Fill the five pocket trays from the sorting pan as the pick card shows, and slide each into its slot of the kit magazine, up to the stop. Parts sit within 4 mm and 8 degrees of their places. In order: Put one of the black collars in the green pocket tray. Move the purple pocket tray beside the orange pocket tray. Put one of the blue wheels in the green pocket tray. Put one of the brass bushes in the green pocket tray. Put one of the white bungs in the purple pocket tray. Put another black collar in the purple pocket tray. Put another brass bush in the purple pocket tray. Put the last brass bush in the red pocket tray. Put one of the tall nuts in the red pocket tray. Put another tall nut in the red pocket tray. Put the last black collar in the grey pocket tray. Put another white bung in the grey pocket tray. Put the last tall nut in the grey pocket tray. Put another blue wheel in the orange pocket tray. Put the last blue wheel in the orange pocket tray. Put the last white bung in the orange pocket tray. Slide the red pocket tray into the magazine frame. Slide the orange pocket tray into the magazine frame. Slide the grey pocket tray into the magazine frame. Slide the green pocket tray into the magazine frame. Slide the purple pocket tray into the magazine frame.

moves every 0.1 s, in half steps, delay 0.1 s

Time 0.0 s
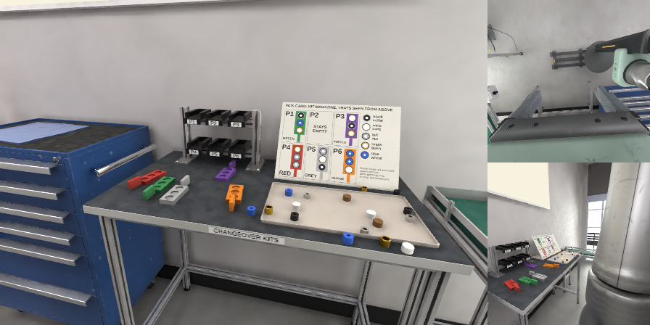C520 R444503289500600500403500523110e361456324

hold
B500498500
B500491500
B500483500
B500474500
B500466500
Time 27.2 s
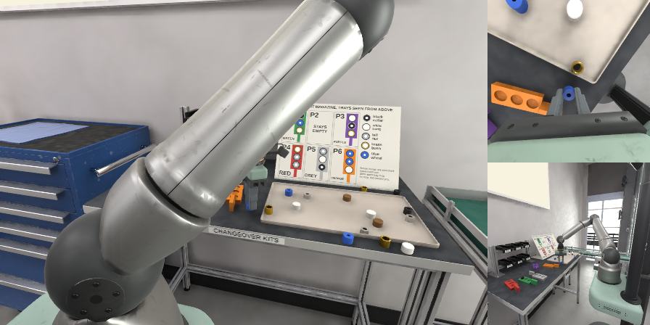C520 R508589406500600500532500405022e531485331

R478472512
hold
hold
hold
R478500512500496500500
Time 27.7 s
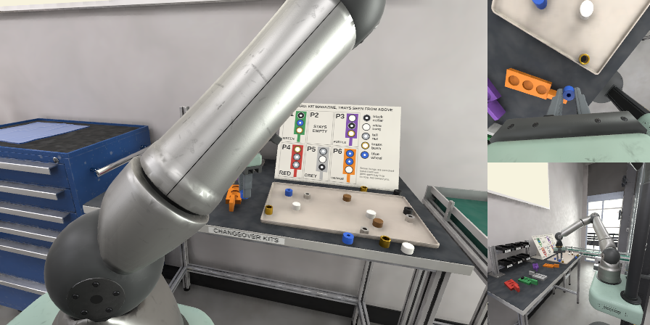C520 R504583408500600500538500407022e528483331

R454500526500490500500
R432500538500486500500e488512554
R417500545500486500500e482516566
R407500550500484500500
R407500550500484500500
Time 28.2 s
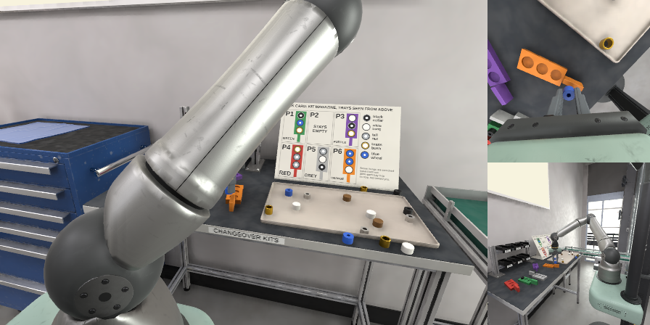C520 R490583416500600500546500411022e525485342

R410500550501484501500
R408500551501484501500
R407500550500484500500e459528571
R407500550500484500500e456532571
R410502550500482500500e449530567
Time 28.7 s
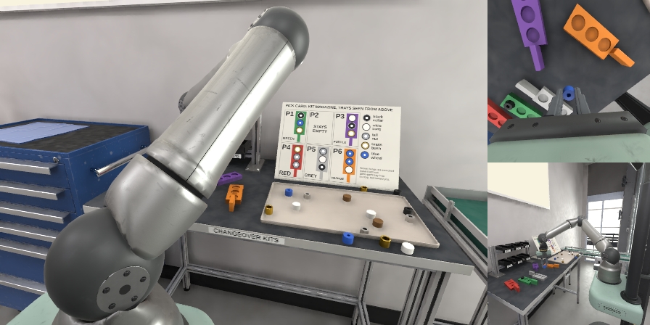C520 R464583430500600500559500419022e514491362

R410504550501482501500e444530563
R410508550501484501500e441534560
R414510545501486499500e440536556
R432508535501488499500
R456506524501492501500
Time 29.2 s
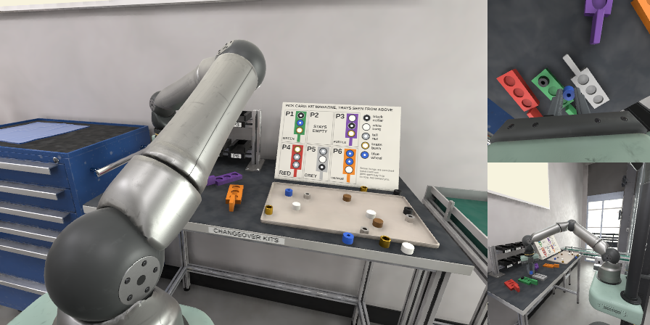C520 R439584443500600500571499430022e499500380

R476502514501496501500
R490502507
hold
hold
hold
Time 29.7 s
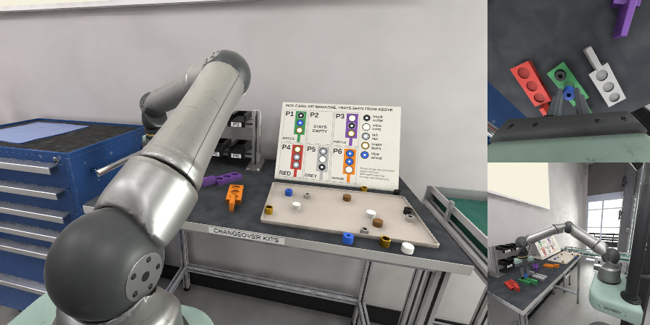C520 R433585447500600500574500433022e493503384

hold
R500518500
R501536499
R500534500
R500520500
R500510500
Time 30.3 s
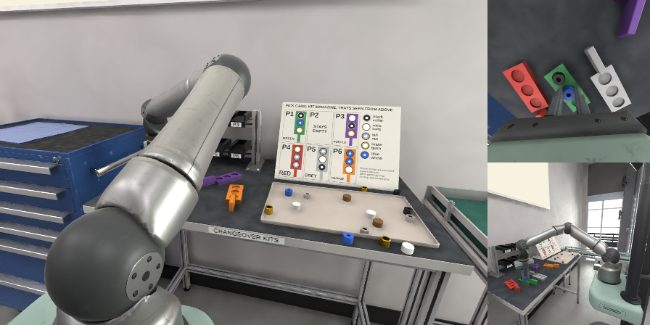C520 R433591447500600500574500432022e493505385

R500504500500500500515
R500500500500500500513
hold
R500500500
R500496500
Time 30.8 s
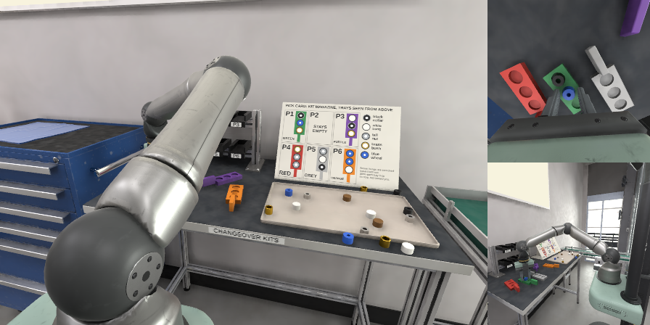C520 R433592447500600500574500432035e493506386

R501476499
R510454495
R538448480e533470471
R568458468
R588476459
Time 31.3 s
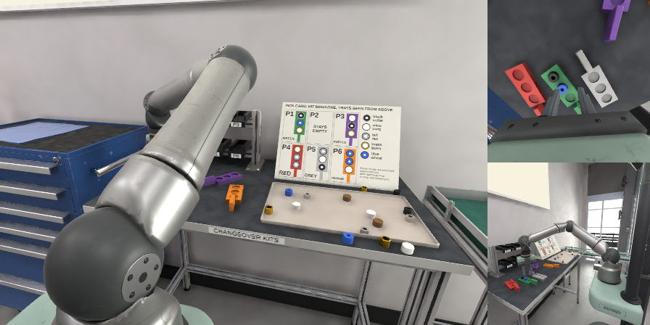C520 R438583444500600500574500433035e497501382

R593494456
R595500454e566480441
R595500454e563484438
R595500454e557484436
R595500454e553486434
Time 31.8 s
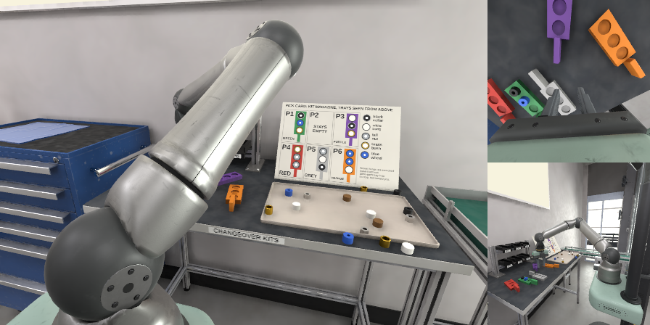C520 R464581432500600501574500432035e515494365

R596500456
R596500456
R595500454
R595502454e541498432
R596504456e540504433
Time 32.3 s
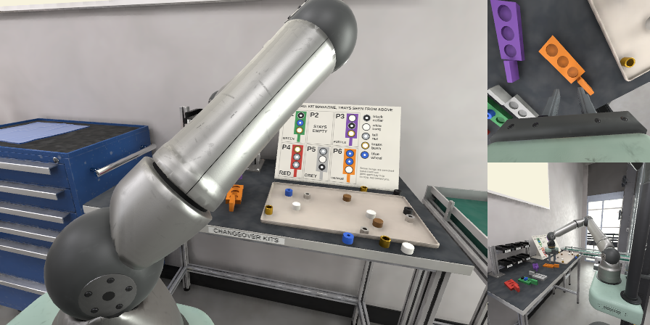C520 R491581419500600501574500432035e528490345

R595508454e534506434
R592514454
R589518457
R571516468
R549512477
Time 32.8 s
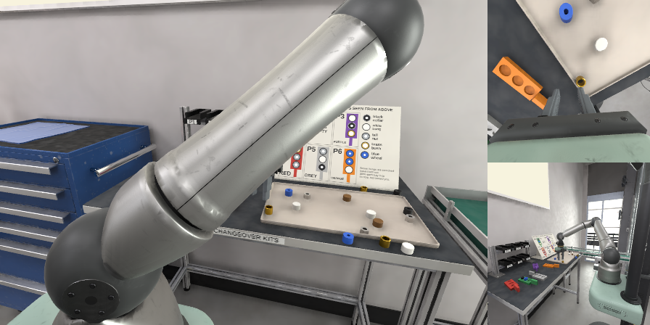C520 R516584407500600500574500432035e537491327

R525506488
hold
hold
hold
hold
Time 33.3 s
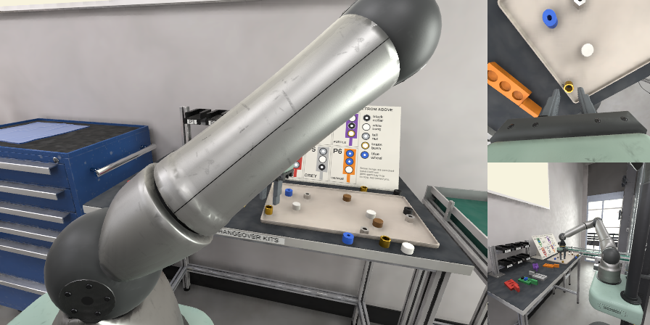C520 R521585405500600500574500432035e539492323

hold
hold
R500500503
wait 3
R500518500
R500536500
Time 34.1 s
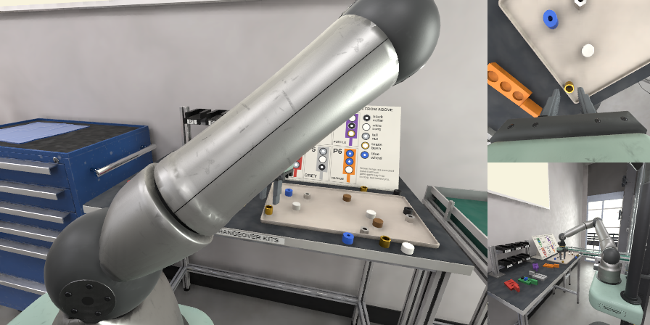C520 R521585405500600500574500432035e539492323

R500532500e513518509
R499520499
R500510497
R500504500
hold
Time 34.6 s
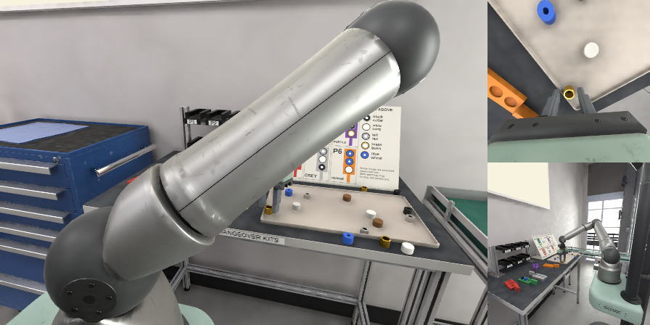C520 R521592405500600500574500432035e541495325

R500502500500498500465
hold
R500500500
hold
R500496500
R496476502
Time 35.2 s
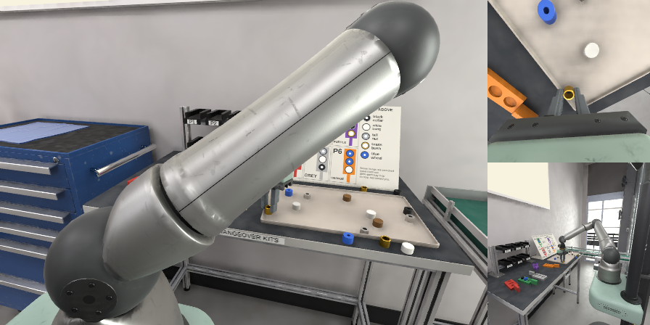C520 R521592405500600500574500433021e541495325

R492456503500498500500
R479448508500490500500
R471452511500486500500
R478472509500490500500
R492492503
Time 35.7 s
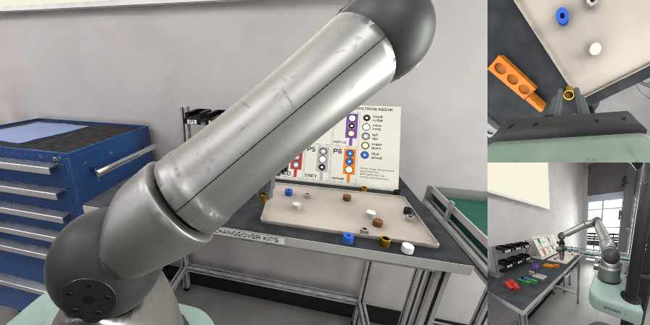C520 R517582406500600500578500438021e538491324

hold
hold
R478500509
R453500519499498499500
R427500528499494499500e483500547
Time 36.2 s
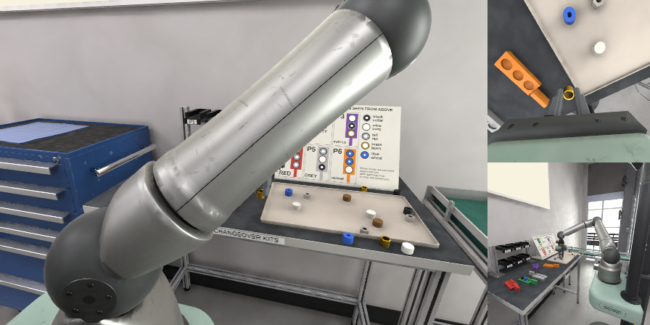C520 R514581408500600501579500439021e537490326

R412500533500494500500e481504556
R405500534501494501500
R404500536500494500500
R404500536500494500500
R404500536500494500500
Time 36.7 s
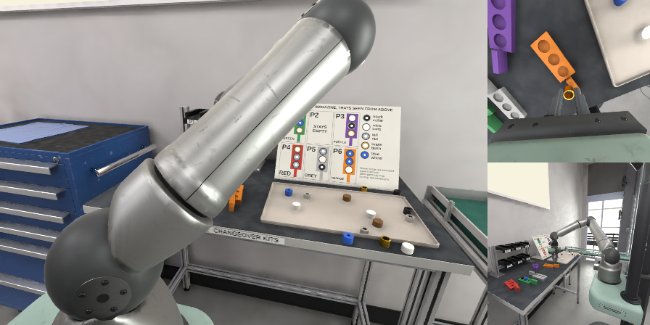C520 R490581416501600500582499443021e530490342

R405498534501494501500e463510566
R404498536500494503500e460514567
R404500536499494501500e451514567
R404502536500494500500e447516566
R404506536501494499500e444518563
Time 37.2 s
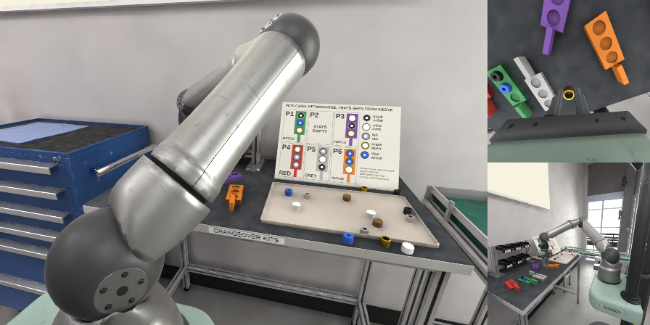C520 R463581426500600499586500448021e518492361

R405508534501494501500e441522563
R406512536501494501500e440524559
R412516533e438526555
R429514527500496500500e449524543
R451510517500496500500e464518530
